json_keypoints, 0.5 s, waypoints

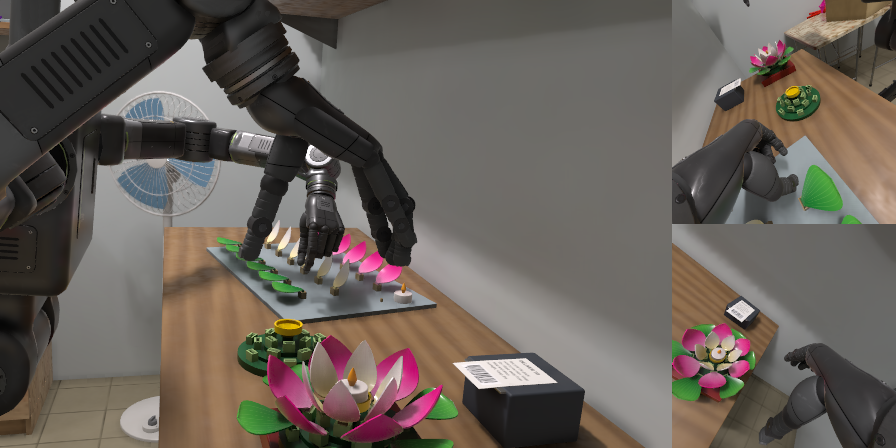R 329 -462 302, 0 0 -100, 100 0 0, 96, tips 15 -12 123, 21 106 124, 4 106 125, -13 107 122, -28 104 102. L 462 207 98, -22 -2 -98, -6 100 -1, 19, tips 15 -23 125, 15 -70 126, 6 -43 74, -10 -40 66, -21 -39 60. Base. Camera 209 -941 425, 26 94 -21, 97 -25 6
{"right": {"points": [329.2, -462.0, 422.2, 270.9, -462.0, 302.4, 386.9, -461.9, 302.1], "thumb": [15.0, -12.0, 123.1], "index": [21.1, 105.6, 124.2], "middle": [3.9, 106.3, 125.3], "ring": [-12.5, 106.7, 121.6], "little": [-28.1, 104.4, 102.2]}, "left": {"points": [488.4, 208.9, 215.0, 461.2, 225.8, 97.7, 463.3, 187.2, 98.0], "thumb": [15.1, -23.1, 124.7], "index": [15.2, -70.3, 125.8], "middle": [6.0, -43.2, 74.2], "ring": [-9.7, -40.1, 65.8], "little": [-21.3, -38.6, 59.8]}, "base": [0.0, 0.0, 0.000]}

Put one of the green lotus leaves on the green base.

{"right": {"points": [328.9, -462.3, 422.2, 270.6, -462.4, 302.4, 386.6, -462.4, 302.1]}, "left": {"points": [505.5, 256.3, 179.7, 471.8, 267.9, 63.7, 479.4, 232.0, 63.7], "thumb": [15.2, -24.6, 124.6], "index": [14.3, -68.4, 125.7], "middle": [6.0, -42.7, 74.4], "ring": [-9.7, -40.1, 66.7], "little": [-21.3, -39.6, 59.8]}, "base": [0.0, 0.3, 0.000]}
